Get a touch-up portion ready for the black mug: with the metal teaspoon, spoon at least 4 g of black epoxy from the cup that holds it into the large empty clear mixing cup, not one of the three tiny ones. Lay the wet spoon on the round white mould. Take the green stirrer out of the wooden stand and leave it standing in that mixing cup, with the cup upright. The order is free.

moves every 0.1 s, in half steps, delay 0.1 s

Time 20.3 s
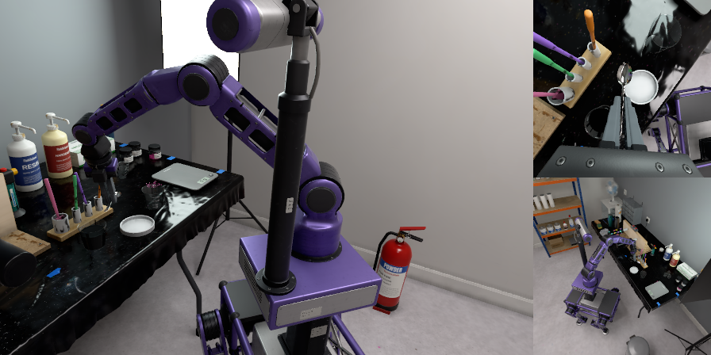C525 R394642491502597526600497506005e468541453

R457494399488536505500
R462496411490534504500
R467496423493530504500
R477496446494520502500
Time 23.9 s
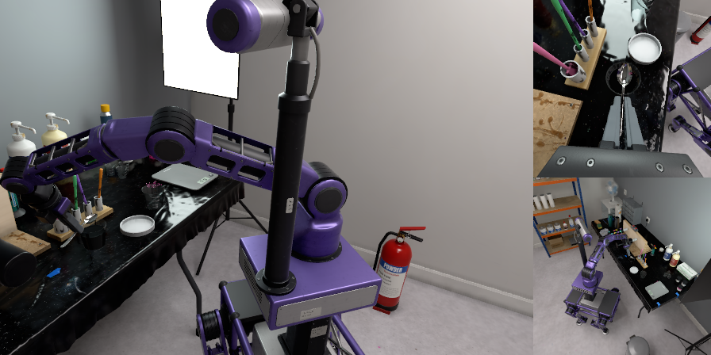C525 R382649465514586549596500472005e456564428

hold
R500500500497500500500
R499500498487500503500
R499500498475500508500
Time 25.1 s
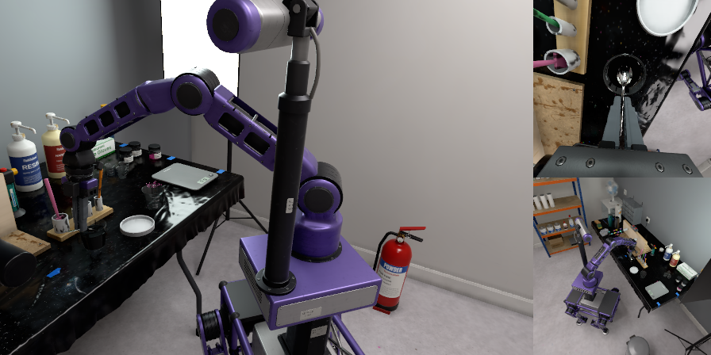C525 R383650467494598481596501472005e463548459

R506508522451500514500e512522593
R506508519460500511500
R504506510475500508500
hold
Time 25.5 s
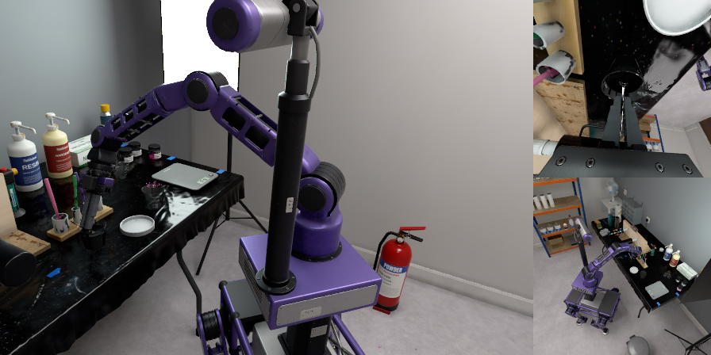C525 R384652471485586451596501472005e466552479

hold
R500500500504500499500
R499498498510500496500
R499498493518500493500
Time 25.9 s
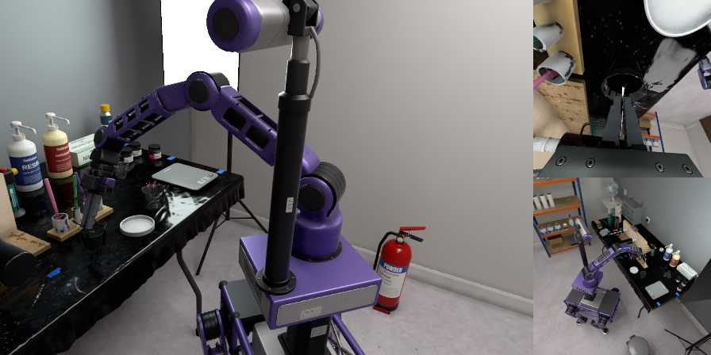C525 R384652471484586451596502472005e466552481

R498498489525500492500
R497496487533500490500
R496498483555500484500
R494500478575500477500
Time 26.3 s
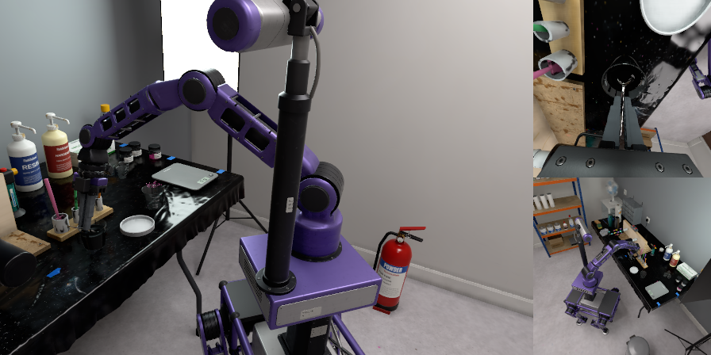C525 R384652469491595471596501472005e465549471

R494494478588498473500
R495492486591500474500
R496490490577500478500
R499490496556500485500
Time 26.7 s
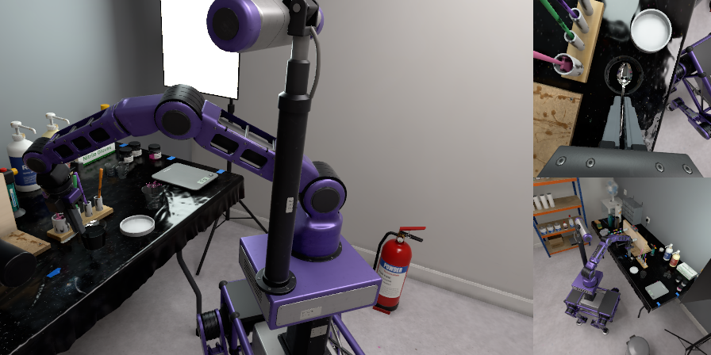C525 R383650465510594532596500473005e458555440

R500494500530500492500
R500498500
hold
hold
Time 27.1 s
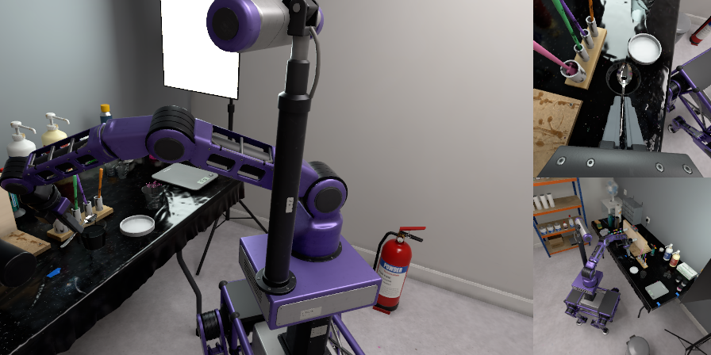C525 R382649465514586549596500472005e456564429

hold
R500500500
hold
hold
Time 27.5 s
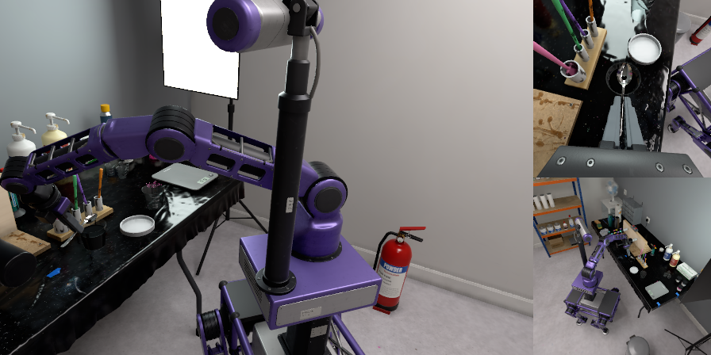C525 R382649465514586549596500472005e456564429

R500502500498500501500
R500502500487500503500
R499500498474500507500e510468526
R500500500460500511500
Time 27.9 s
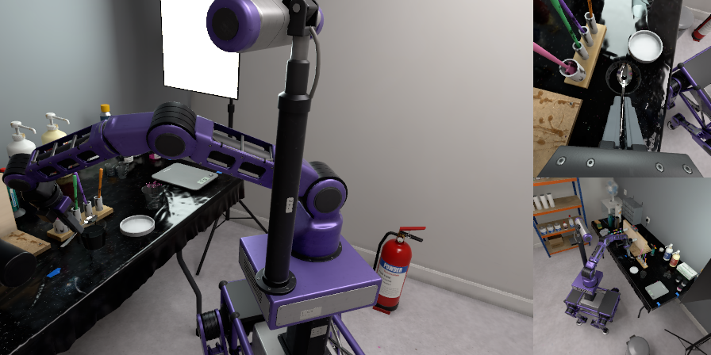C525 R382649465513589543596500472005e456563431

R500502500452500515500
R501500504449500515500
R502500506447500515500
R502502511445500516500
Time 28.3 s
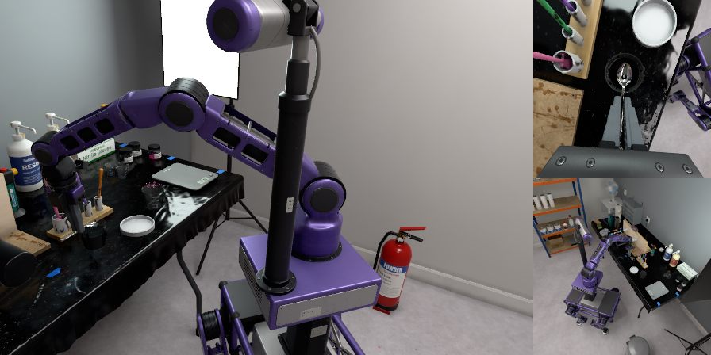C525 R383650465503599510596500473005e460552444

R503504516444502517500
R506508519442502516500
R506508522445500516500
R503508519454500514500
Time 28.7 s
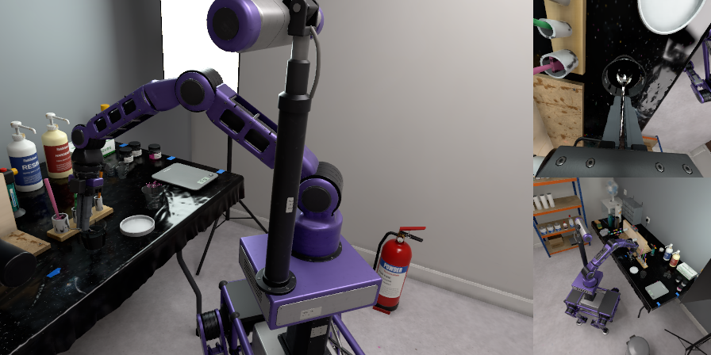C525 R384651469491595469596500472005e464549466

R505506514467500510500
R504504507484500506500
hold
hold
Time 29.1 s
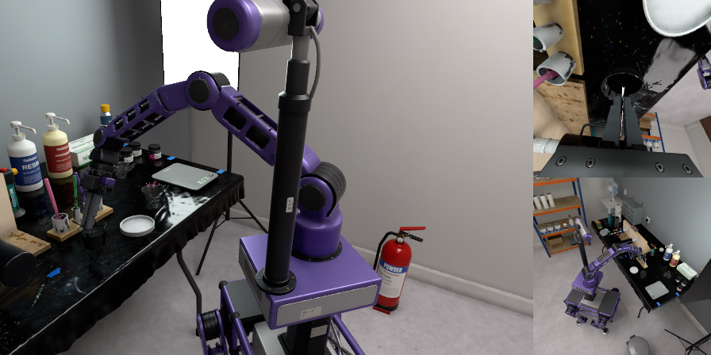C525 R384652471484586451596501471005e466552481

R499500498507500496500
R498496486542500484500e489478435
R495488473581500474500e481470384
R491490471598500473500e468494348
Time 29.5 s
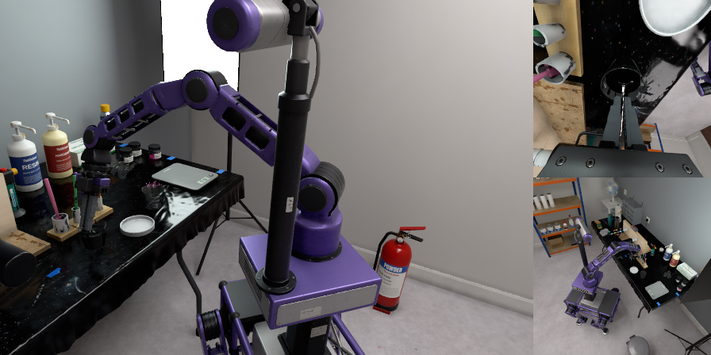C525 R384652469492595470596499472005e465551476

R491500481598500473500
R494502484591500474500
R496500493581500477500
R499496498558500484500
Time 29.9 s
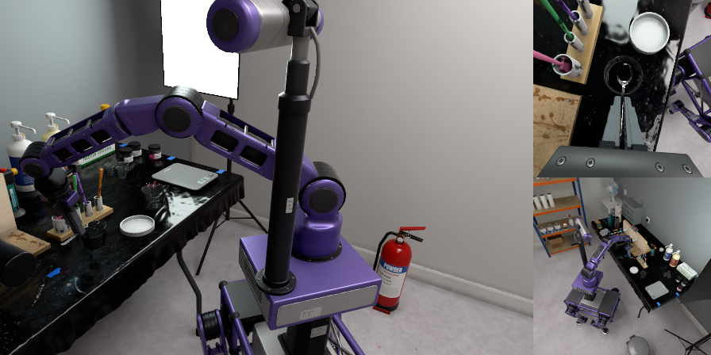C525 R383651465511593536596499472005e457556444

R499488498523500496500
R500482500500500503500
R500490500494500502500
hold
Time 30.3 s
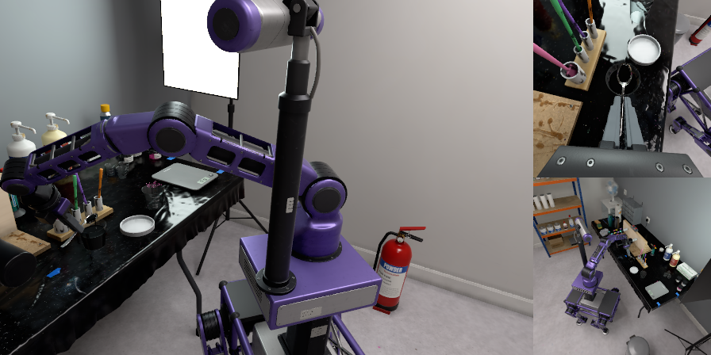C525 R383649465514586550596500472005e455563434

hold
hold
hold
hold
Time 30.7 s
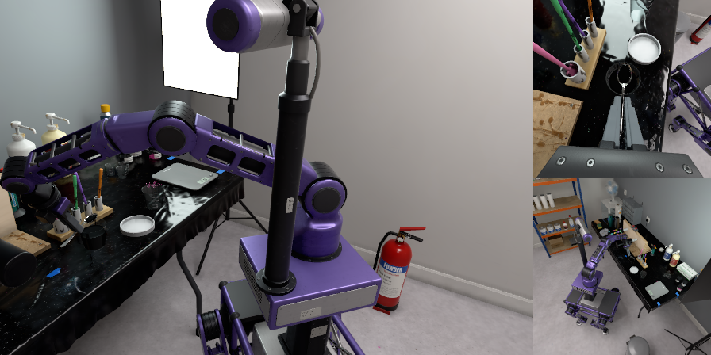C525 R382649465514586549596500472005e455563435

hold
hold
hold
hold
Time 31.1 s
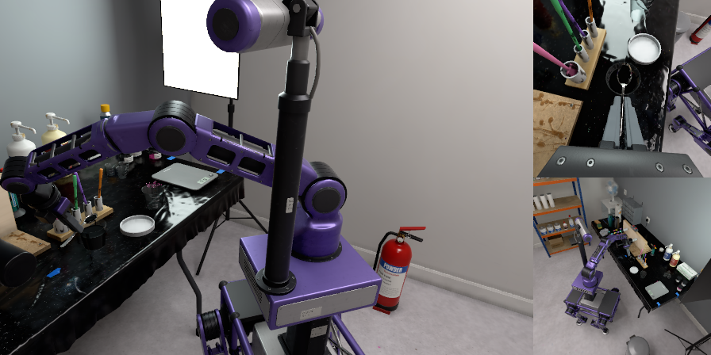C525 R382649465514586549596500472005e455563435

hold
hold
hold
hold
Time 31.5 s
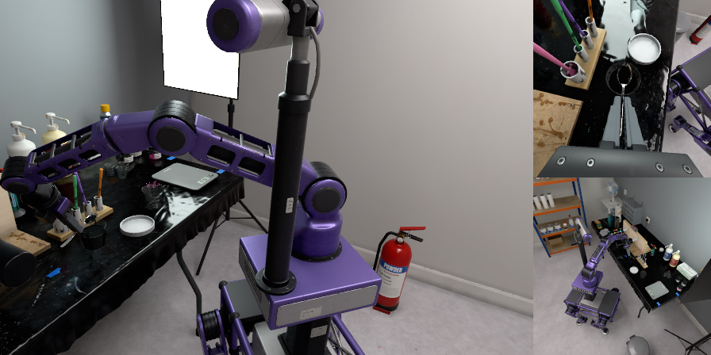C525 R382649465514586549596500472005e455563435

hold
hold
hold
hold
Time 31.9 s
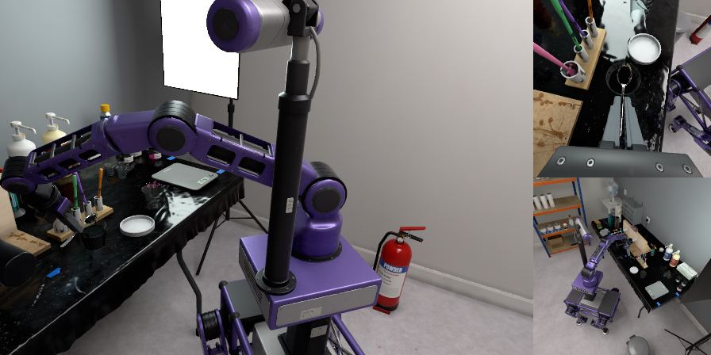C525 R382649465514586549596500472005e455563435

R501496502
R501492504
R506488513500498500500
R512486526
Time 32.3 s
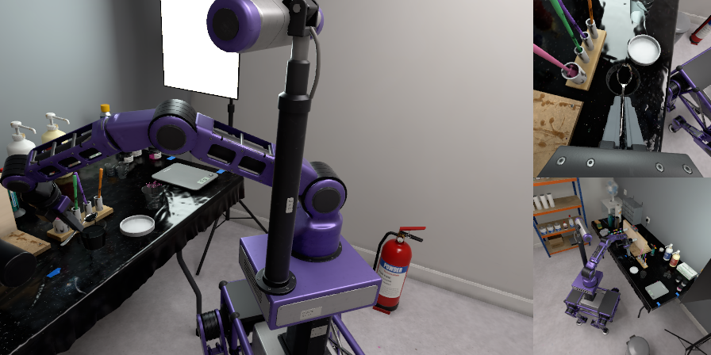C525 R383648465514586549596500472005e455562435

R521484545500496500500
R531488563500494500500
R537492579500492500500
R541498586500492500500
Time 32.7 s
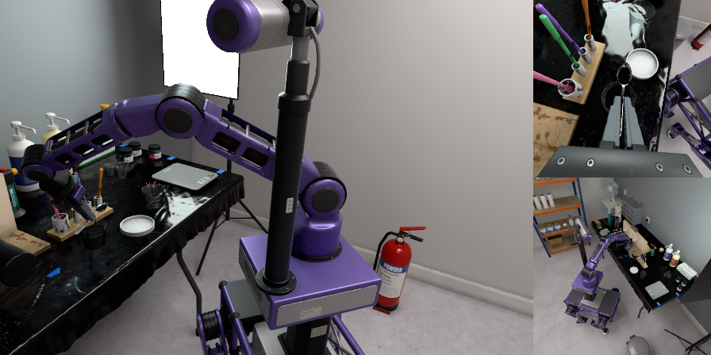C525 R388645476512586549597500476005e459554439

R544502589500490500500
R544502589500490500500
R544500589500492500500
R544500589500492500500
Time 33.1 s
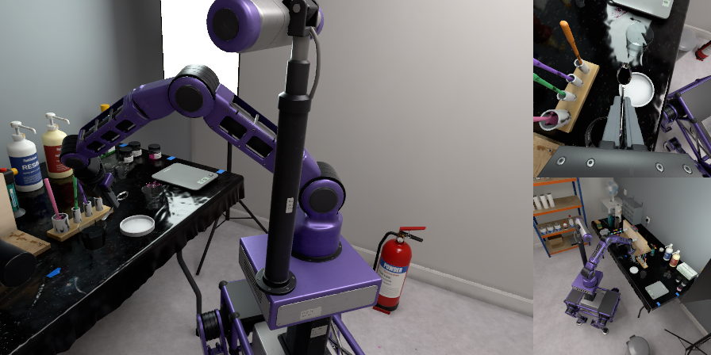C525 R398645496509586550598500482005e464545447

R543500592500490500500e518478532
R543502592500490500500
R539502578500492500500
R530500562
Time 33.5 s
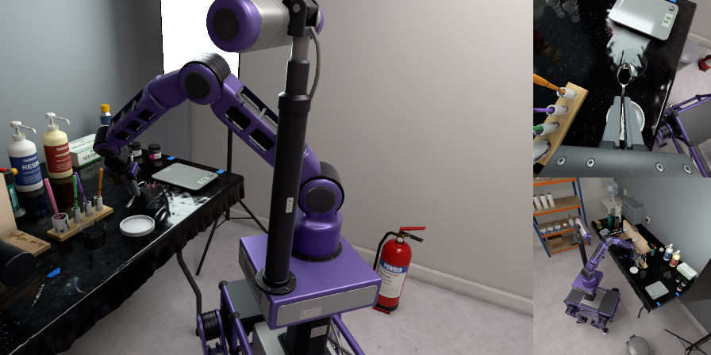C525 R408646516505586550599500489005e469540454

R520500541502496499500
R512500526
hold
R503500503
